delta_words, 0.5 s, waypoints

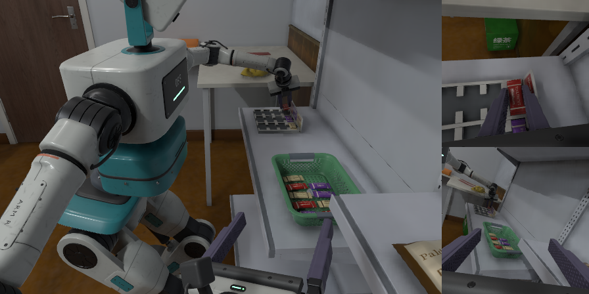R 90 338 346, 45 7 89, 87 -27 -41, 128. L 299 534 1338, 22 82 52, 97 -26 0, 27. Base. Camera 589, 0 50 87, 100 1 0

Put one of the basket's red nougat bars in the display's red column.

R right 0 tipaway 0 L right 2 down 22 away 1 tipaway 0 open 14 B500500500
